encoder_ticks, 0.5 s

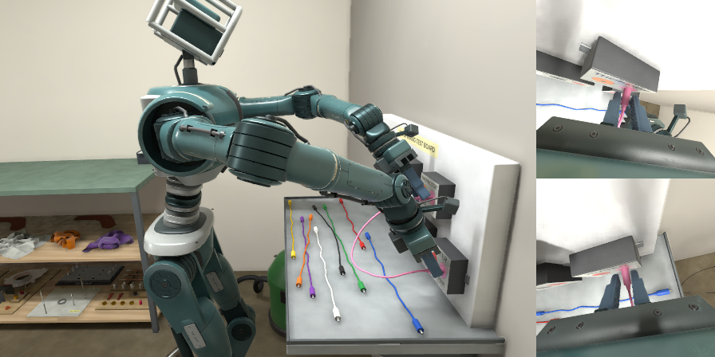R joints 98 57 -119 96 -108 40 -127, 571 -302 105, 51 11 -85, -1 -99 -13, 20. L joints 95 -11 -97 61 -109 53 -90, 569 -213 233, 52 -40 -76, 0 -88 47, 18. Torso joints 469. Base. Camera 262 -964 507, -4 96 -29, 100 3 -4
3159,2693,693,3140,815,2504,603,20,3133,1920,946,2743,813,2653,1019,18,469,0,0,2048

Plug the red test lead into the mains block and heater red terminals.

3182,2738,695,3203,787,2537,638,21,3162,1945,946,2820,803,2693,1089,21,469,0,0,2048
